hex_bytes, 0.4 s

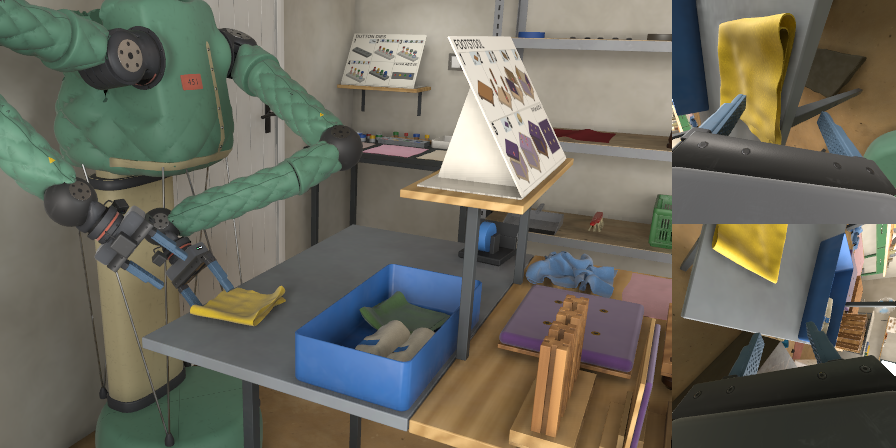R -302 427 1130, 75 64 16, 63 -76 13, 60. L -265 584 1356, 62 70 -34, -62 71 34, 100. Base. Camera 1385, 1 28 96, 100 -2 0

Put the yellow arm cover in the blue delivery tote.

80080080080080080073B81288E8887E57F17E6168800800800
